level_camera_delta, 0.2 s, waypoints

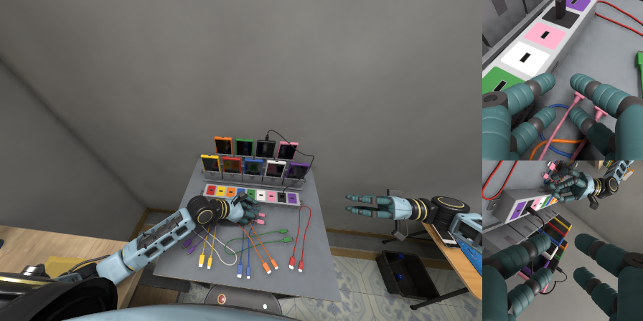R 353 471 237, -95 21 22, -30 -78 -55, 21, tips 19 -18 131, 19 19 131, -19 18 131, -19 -18 131. L 46 585 275, 76 58 30, 36 0 -93, 13, tips 19 14 131, 19 -15 131, -19 -14 131, -19 14 131. Base. Camera 621, 0 75 67, 100 0 0

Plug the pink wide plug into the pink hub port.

Ri500500500m500500500r500499500 L501506500500500500501t500500500i500500500m500500500r500500500 B500500500
